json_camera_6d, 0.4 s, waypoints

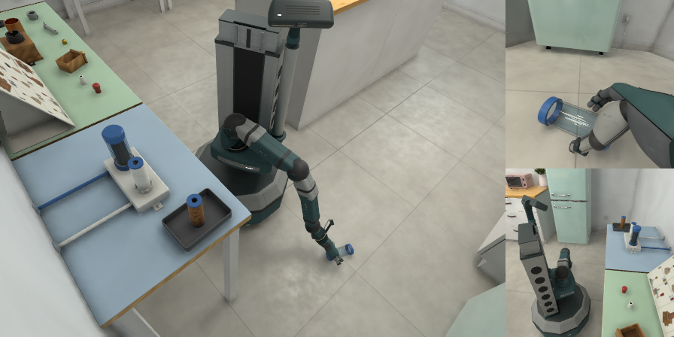R 441 443 1629, 47 40 78, 31 76 -57, 72, tips 15 3 125, 21 90 125, 4 90 125. Base. Camera 1566, 6 -62 -78
{"arm": {"position": [0.441, 0.443, 1.629], "rotation": [0.826, -0.511, -0.236, 0.306, 0.760, -0.573], "gripper": 0.072, "thumb": [0.015, 0.003, 0.125], "index": [0.021, 0.090, 0.125], "middle": [0.004, 0.090, 0.125]}, "base": [0.000, 0.000, 0.000]}

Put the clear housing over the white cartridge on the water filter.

{"arm": {"position": [0.442, 0.446, 1.634], "rotation": [0.827, -0.510, -0.236, 0.306, 0.761, -0.572], "gripper": 0.072, "thumb": [0.015, 0.003, 0.125], "index": [0.021, 0.090, 0.126], "middle": [0.004, 0.090, 0.125]}, "base": [0.000, 0.000, 0.000]}
